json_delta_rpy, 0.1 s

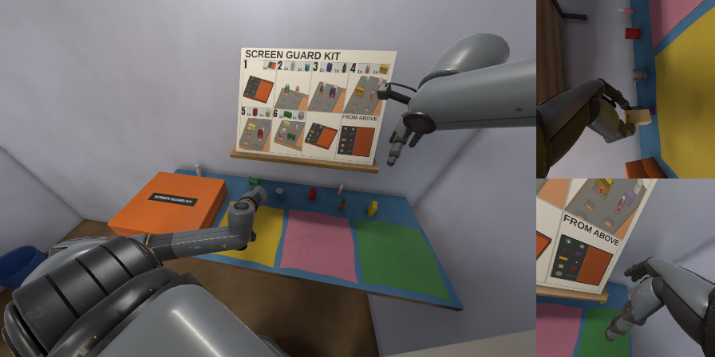R 629 4 377, 0 0 -100, 100 0 0, 96, tips 17 -13 122, 29 106 123, 6 107 125, -18 107 121. L 479 379 89, 31 71 -63, -95 29 -13, 10, tips 16 -28 123, 25 -63 125, 6 -45 64, -14 -43 56. Base. Head 35 42. Camera 119 48 630, 61 43 -67, 57 -82 0

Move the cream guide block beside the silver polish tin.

{"left": {"position": {"x": 6.1, "y": -14.7, "z": -0.9}, "rotation": {"roll": -0.1, "pitch": -0.2, "yaw": -2.6}, "grip": 0.00}}
